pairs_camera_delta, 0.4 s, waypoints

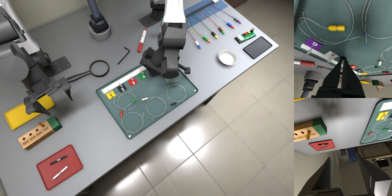R -278 23 591, 39 76 53, 76 -58 28, 75. L 29 -100 794, -48 25 84, -27 86 -42, 7. Camera 700, 6 -41 -91

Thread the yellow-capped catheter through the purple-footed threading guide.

L: position x=+0 y=+3 z=+4 grip=+15
